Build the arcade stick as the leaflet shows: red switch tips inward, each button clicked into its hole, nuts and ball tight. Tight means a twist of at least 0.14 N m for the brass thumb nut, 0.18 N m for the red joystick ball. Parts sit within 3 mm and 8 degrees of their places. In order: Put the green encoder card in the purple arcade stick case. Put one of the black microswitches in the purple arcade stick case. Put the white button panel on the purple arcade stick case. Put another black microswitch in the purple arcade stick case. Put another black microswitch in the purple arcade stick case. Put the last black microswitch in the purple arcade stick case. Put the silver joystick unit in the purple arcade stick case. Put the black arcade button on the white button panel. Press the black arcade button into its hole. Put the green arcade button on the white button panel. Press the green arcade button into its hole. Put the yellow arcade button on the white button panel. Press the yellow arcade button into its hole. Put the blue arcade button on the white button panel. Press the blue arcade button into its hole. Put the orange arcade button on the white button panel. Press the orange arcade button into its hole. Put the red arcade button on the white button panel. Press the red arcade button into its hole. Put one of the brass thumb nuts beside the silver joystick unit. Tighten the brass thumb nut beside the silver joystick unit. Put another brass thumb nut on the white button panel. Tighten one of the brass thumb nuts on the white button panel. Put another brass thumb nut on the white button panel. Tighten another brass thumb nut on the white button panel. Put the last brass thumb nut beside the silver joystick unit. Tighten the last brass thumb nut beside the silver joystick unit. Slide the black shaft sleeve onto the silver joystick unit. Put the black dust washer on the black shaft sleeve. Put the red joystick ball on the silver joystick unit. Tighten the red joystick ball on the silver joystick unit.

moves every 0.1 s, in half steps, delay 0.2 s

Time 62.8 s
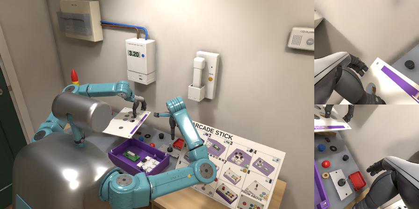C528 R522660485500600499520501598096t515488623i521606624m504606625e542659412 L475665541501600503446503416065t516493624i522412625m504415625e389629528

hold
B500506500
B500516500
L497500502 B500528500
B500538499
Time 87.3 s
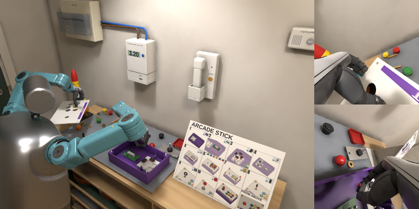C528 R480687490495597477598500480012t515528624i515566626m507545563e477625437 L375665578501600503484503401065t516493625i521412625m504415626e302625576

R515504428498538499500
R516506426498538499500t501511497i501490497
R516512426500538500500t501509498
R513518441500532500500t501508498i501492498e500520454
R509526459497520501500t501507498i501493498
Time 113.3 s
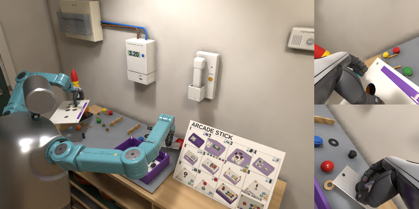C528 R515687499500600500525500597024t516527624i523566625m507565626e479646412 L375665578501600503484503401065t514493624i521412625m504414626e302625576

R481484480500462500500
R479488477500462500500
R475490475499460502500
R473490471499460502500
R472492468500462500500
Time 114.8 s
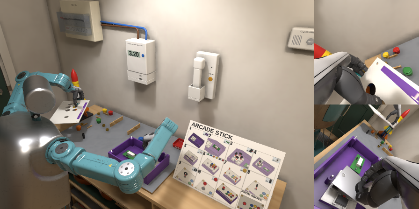C528 R491686472501600500429500570024t516527624i523566625m507565626e474651399 L375665578501600503484503401065t515493624i521412625m504414626e302625576

R496504495
hold
hold
R499502502500498500500
R499506502500496500500
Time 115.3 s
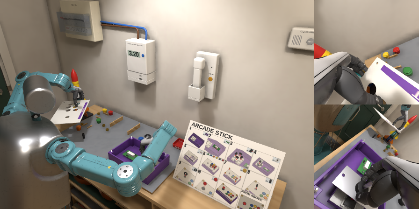C528 R489688470500600500426500567024t516527624i523566625m507565626e474652398 L375665578501600503484503401065t517493624i521412625m504415626e302625576

R499506502
R500504500
R500508500 Lt501470496
R500514500
R500516500
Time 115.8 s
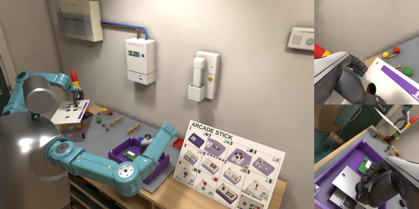C528 R489690470500600500425500566024t516527624i523566625m507565626e474652398 L375665578501600503484503401065t517493624i521412625m504415626e302625576

R500514500
R500508500
hold
R500502500
hold
Rt499513497i500496499m499491497
Rt500505499i500499500m500497499
Rt500499500i500501500m500501500
Rt500499500i500502500 Lt500470496
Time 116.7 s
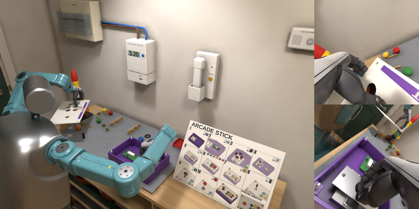C528 R489693470500600500425500566025t516525624i524566625m507565626e474653398 L375665578501600503484503401065t516493624i521412625m504415626e302625576

Rt500499500i500502500m500502500
Rt500498500i500503500m500503500
Rt500496500i500503500m500505500
Rt500496500i500502500
R500502500t500496500m500504500
hold
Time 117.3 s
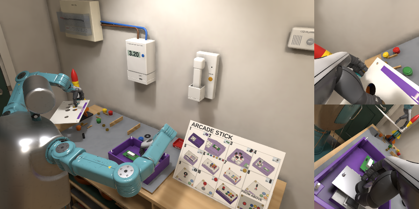C528 R489693470500600500425500566032t516523624i524570625m507569625e474653398 L375665578501600503484503401065t515493624i521412625m504415626e302625576

R500500500m501502501
R500482500t500498500
R497462498t500499500
R482450487t500501500m500502500
R464446478i500501500m499501499
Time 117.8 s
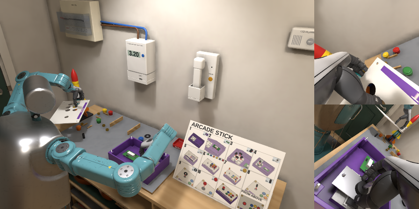C528 R489690470500600500425500566037t516519624i524571625m507572626e474652398 L375665578501600503484503401065t515493624i521412625m504415626e302625576

R456450473i500502500
R454458472
R461466476
R470474481
R484486488
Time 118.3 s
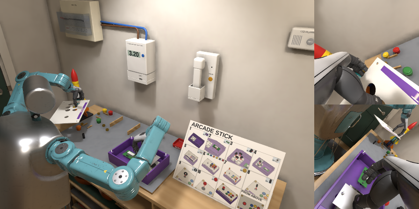C528 R479677464500600500425500566037t516520624i524572625m507573625e470653391 L375665578501600503484503401065t515493624i521412625m504415626e302625576

Lt503470496
hold
hold
B500497500
B500489500
B500477500
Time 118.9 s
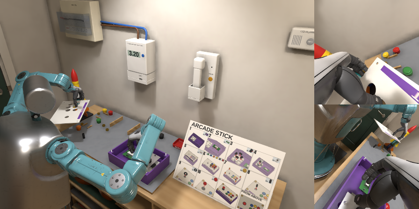C528 R477675462500600500425500566037t516520624i524573625m507573625e469653390 L375665578501600503484503401065t516493624i521412625m504415626e303625576

B500465501
B500455501
B501448501
B501443501
B500439501
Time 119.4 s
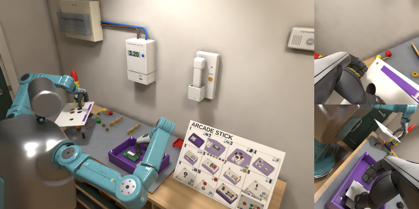C528 R490675452500600500424500566037t516520624i524573625m507573625e486653378 L389665567501600503484503401065t516493624i521412625m504415626e318625563

B500437500
B500438500
B501441501
B501446501
B500454501
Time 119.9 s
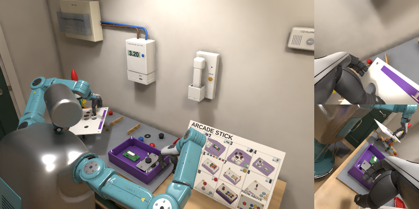C528 R518675431500600500424500565037t516520624i524573625m507573625e514653358 L417665546501600503484503401065t516493624i521412625m504415626e346625543

B500464501
B500474500
B500485500
hold
hold
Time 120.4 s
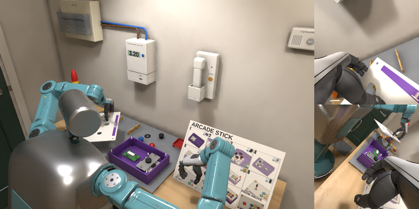C528 R535675419499600500424499565037t516520624i524573625m507573625e529653347 L433665534501600503484503401065t516493624i521412625m504415626e360625531

hold
hold
hold
hold
hold
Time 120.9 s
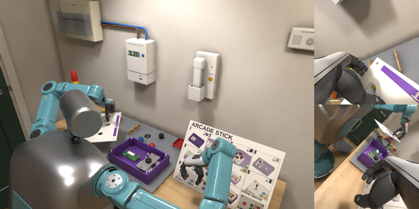C528 R535675419500600500424500565037t516520624i524573625m507573625e528653347 L433665534501600503484503401065t516493624i521412625m504415626e360625532

E505499
E526497
E556494
E583492
E593492
E582493
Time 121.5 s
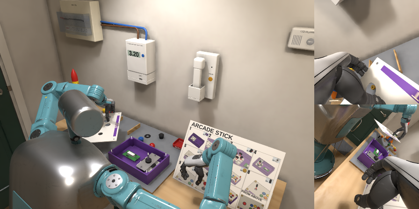C528 R535675419500600500424500565037t516520624i524573625m507573625e529653347 L433665534501600503484503401065t516493624i521412625m504415626e360625531

E553495
hold
hold
hold
hold
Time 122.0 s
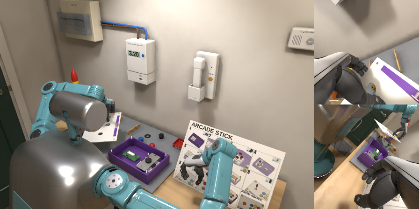C528 R535675419500600500424500565037t516520624i524573625m507573625e529653347 L433665534501600503484503401065t516493624i521412625m504415626e360625531

hold
hold
L515500483498486501500e529476494
L528502466498474501500e561458485
L539502457498468501500e576444474
L539506457497466502500e578440463
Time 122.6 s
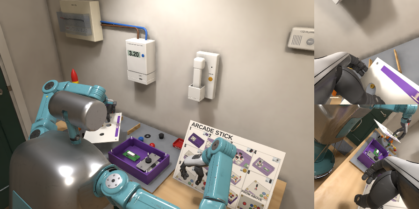C528 R535675419500600500424500565037t516520624i524573625m507573625e529653347 L436665530500600503494503400065t516493624i521412625m504415626e367621530

L539510457497464502500e578442455
L538514455497464502500e579452453
L538514455498464501500e578470458
L536514456497466499500e575480458
L539516457496466500500e572482453
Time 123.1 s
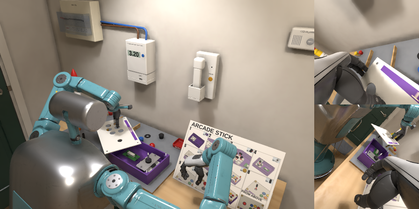C528 R535675419500600500424500565037t516520624i524573625m507573625e529653347 L447668518498600502527502404065t516493624i521412625m504415626e388608519

L539518457496464500500e571492455
L539520457497464499500
L537522458497466499500t501470496
L532524464497472499500
L525522472497478499500e541510474
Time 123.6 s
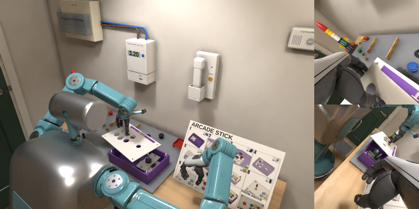C528 R535675419500600500424500565037t516520624i524573625m507573625e529653347 L457674507497600499557501418065t516493624i521412625m504415626e407607508

L514512484497488499500e522500479
L504502495e503496493
Le497498502
hold
L500500500499500498500
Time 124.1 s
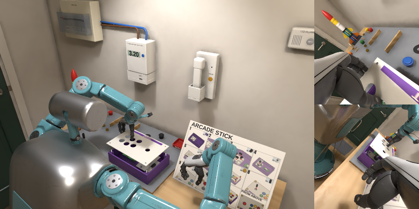C528 R535675419500600500424500565037t516520624i524573625m507573625e529653347 L460677503497600498565500424065t515493624i521412625m504415626e413608504

hold
L501502497
L504510495e507514507
L504518495e510522512
L503522498e510524515
L501524497e507520512
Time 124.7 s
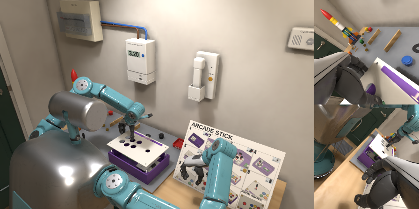C528 R535675419500600500424500565037t516520624i524573625m507573625e529653347 L461679502497600498565500424065t515493624i521412625m504415626e414611506

L499526498
L500520500
L501508502
hold
hold
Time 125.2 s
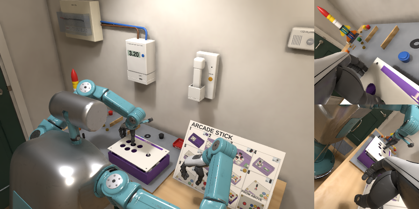C528 R535675419500600500424500565037t516520624i524573625m507573625e529653347 L461685502497600498565500424065t515493624i521412625m504415626e416614507

hold
L497500499497498499500
L497504499
L500508500
L500512500e506518510
L500514500
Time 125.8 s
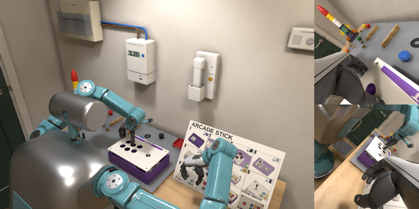C528 R535675419500600500424500565037t516520624i524573625m507573625e529653347 L461686502497600497566500425065t515493624i521412625m504415626e416615508

L500516500
L500516500
L500514500
L500508500
hold
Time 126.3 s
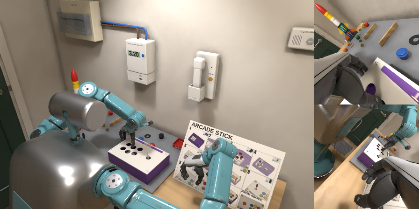C528 R535675419500600500424500565037t516520624i524573625m507573625e529653347 L461690502497600497566500425065t515493624i521412625m504415626e417619510

hold
L500502500t501485499i500510500m500505499
Lt501500500i500501500m500501500
Lt500501500i500499500m500499500
Lt500501500i500498500m500498500
L500500500500500500500t500501500i500498500m500498500
L500500500t500502500i500498500m500497500
Lt500507500i500494500m500494500
Lt500505500i500496500
Lt500502500i500499500
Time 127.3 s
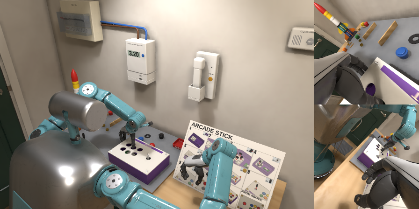C528 R535675419500600500424500565037t516520624i524573625m507573625e529653347 L461691502497600497566500425075t515499624i521407625m504410626e417619510

Lt500499500i500502500
L500492500
L500480500t500499500
L500474500
L500476500e494480490
L500482500e494478487
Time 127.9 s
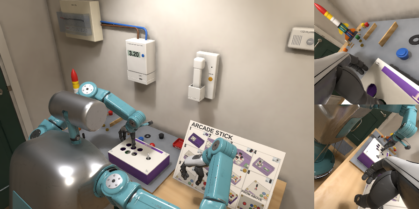C528 R535675419500600500424500565037t516520624i524573625m507573625e529653347 L461687502497600497566500425079t515500624i521407625m504407626e416617509

Le497488492
L500498500
hold
hold
Li500499500
Lt500503500i501496500m500498499
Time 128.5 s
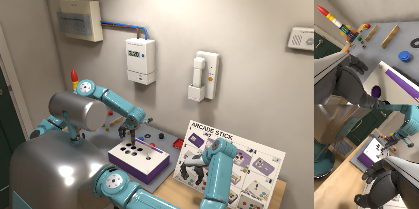C528 R535675419500600500424500565037t516520624i524573625m507573625e529653347 L461685502497600497566500425080t515501624i521405625m504406626e416614508

Lt500507500i501495501m501494500
Lt500510499i502490499m502490500
Lt500509499i502495500m502490500
Li502494499m501493500
Li501497499
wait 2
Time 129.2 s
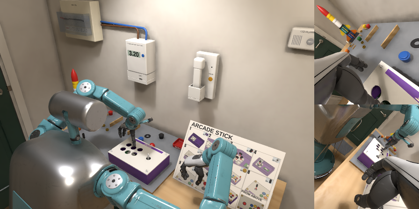C528 R535675419500600500424500565037t516520624i524573625m507573625e529653347 L461685502497600497566500425096t515512623i524396625m506394626e416614508

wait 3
L516494511500508500500t500495501i500503500m500505499e501512509
L534490524500518500500t500492501i500504500e509526514
L540492529502522499500t500493501i500503500m500505500e511522507
L541496528502522499500t500494501i500499499m500506501e509522506
L541500528501522497500t500496500i500497498m500506500e511528510
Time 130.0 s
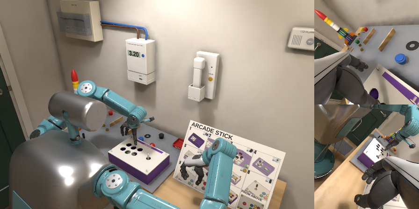C528 R535675419500600500424500565037t516520624i524573625m507573625e528653347 L465683505497600497559500419090t515506624i523403627m506398625e417618509

L542504530501522497500t500495500i500499498e510532512
L541506531502524499500t500496500i501491498m501505500e510534512
Re500498500 L541506528502524499500t500496500i500495498m500502500e511534510
L542508530501522497500t500487501i500503501m500507500e510532508
L541506531501522497500t500496500i500505500m500504500e511532507
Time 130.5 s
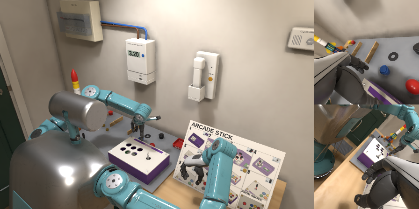C528 R535675419500600500424500565037t516520624i524573625m507573625e529653347 L476684513497600499541500409082t515499624i524399626m506406625e420627512

L540506529501522497500t500497500i500505499m500505500e510530505
L541506528502522499500t500499499m500505500e508528502
L541506528502524499500m500505500e507524500
L541510528501524497500t500497500i501505499m500505500e510526501
L542510530501522497500t500496500i501509499m500505500
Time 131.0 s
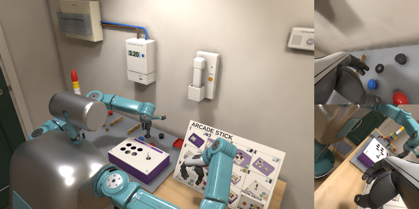C528 R535675419500600500424500565037t516520624i524573625m507573625e528653347 L489686522498600500519500402065t515491624i523408626m506414625e423634513

L541510531501522497500t500495500i500509499m500505500
L540510529501522497500i500509500m500505500e511530498
L541512528502524499500t500496500i500505500m500505500e511534495
L541518528502524499500t500496500i500505500m500505500
L539520528501522497500t500496500i500505500m500504500
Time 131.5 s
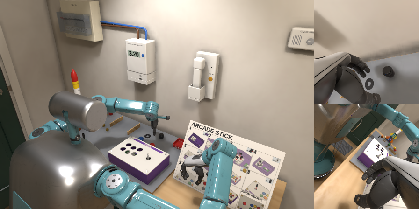C528 R535675419500600500424500565037t516520624i524573625m507573625e529653347 L499688530499600500500500400051t515486624i524420625m506421625e426641511

L531524523501516497500t500496500i500505500
L521528515501510497500t500498500i500501500
L511518507500506500500t500492499i499503499m500505499
L504506502t499500500i500501500m500501500
Lt500495500i500504500m500502500
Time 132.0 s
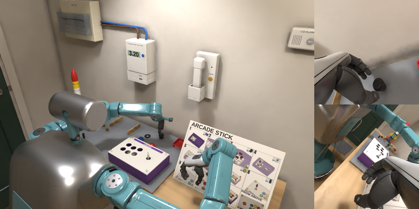C528 R535675419500600500424500565037t516520624i524573625m507573625e529653347 L507694536500600500484500401041t515481624i524425625m506426625e429646509

Lt500502501i500499501m500498501
L500502500i500499500m500498500
L501516502
L504528502t500501500
L503530501
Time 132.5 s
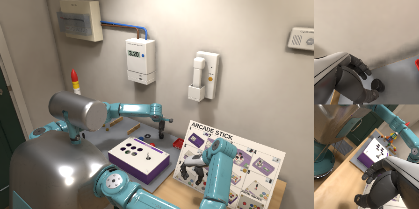C528 R535675419500600500424500565037t516520624i524573625m507573625e529653347 L507696536500600500484500401038t515479625i524426625m506426625e429647509

L500526500
hold
L500504500
hold
Lt500494500i500504500m500505500
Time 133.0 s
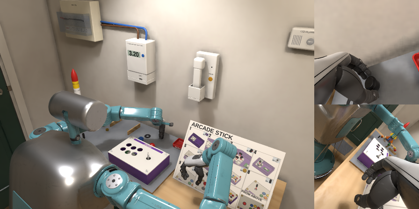C528 R535675419500600500424500565037t516520624i524573625m507573625e529653347 L507701536500600500484500401039t515480625i524426625m506426625e430650509

hold
Lt500494500i500504500
Lt500495500i500504500m500505500
Lt500500499i500504500m501500500
Lt500496499i500501500m500501500
Lt501490498i500502500m500503499
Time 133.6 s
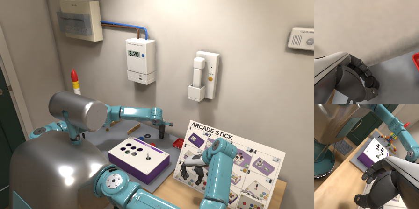C528 R535675419500600500424500565037t516520624i524573625m507573625e529653347 L507701536500600500484500401029t515476625i524431626m507431625e430650509

Lt501485497i499504499m499505498
Li499506499m500506498
Lt501487497i499508498m500507498
hold
hold
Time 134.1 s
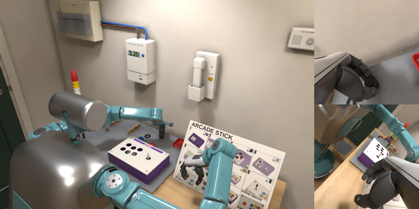C528 R535675419500600500424500565037t516520624i524573625m507573625e529653347 L507701536500600500484500401027t515473624i524431626m506431625e430650509

L496476498
L490452492
L465444470
L438452449
L422458440
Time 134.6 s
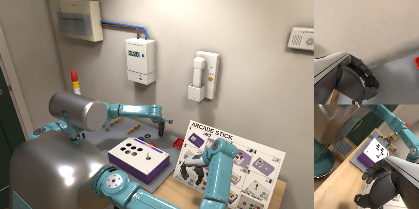C528 R535675419500600500424500565037t516520624i524573625m507573625e529653347 L502692531500600500484500401026t515473625i524431625m506432625e426645512

L417464436
L417468432498500501500e451462531
L416470430e454438517
L414474431e457422503
L415478433e462424496
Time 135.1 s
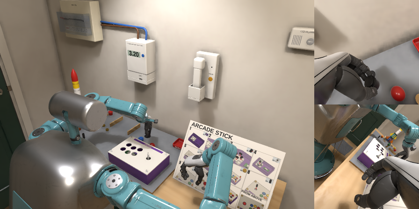C528 R535675419500600500424500565037t516520624i524573625m507573625e529653347 L480683514501600501483501401026t515473625i524431625m506432625e412635522

L420484437e465430489
L429494443e473450491
L448508459
L470518474
L485518488
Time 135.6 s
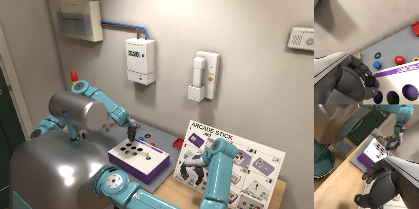C528 R535675419500600500424500565037t516520624i524573625m507573625e528653347 L464680500501600501484501401026t515473625i524431625m506432625e404620521

hold
L500500500
hold
hold
L500504500
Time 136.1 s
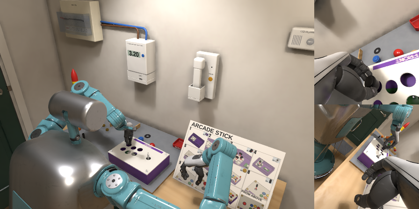C528 R535675419500600500424500565037t516520624i524573625m507573625e528653347 L462683499500600500484500401026t515473625i524431625m506432625e404621521

L501508497
L501512497
L500514500
L500516500
L500516500
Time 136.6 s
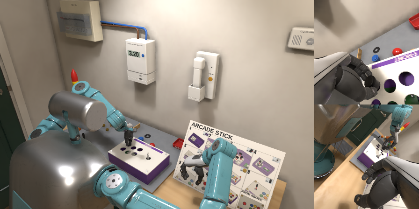C528 R535675419500600500424500565037t516520624i524573625m507573625e528653347 L462685498500600500484500401026t515473625i524431625m506432625e405622521

L500510500
L500504500
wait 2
Lt502490498i499505499m500505499
Lt501497500i500502500m500502500
Lt500501500i500499500m500499500
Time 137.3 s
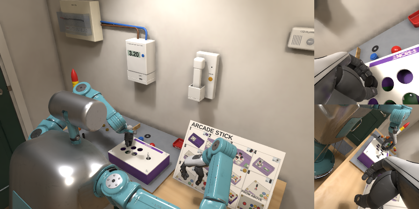C528 R535675419500600500424500565037t516520624i524573625m507573625e528653347 L462687498500600500484500401027t515473625i524431625m506432625e406624521

Li500499500
Lt500501500i500498500m500498500
Lt500502500i500497500m500497500
Lt500503500m500497500
Lt500503500
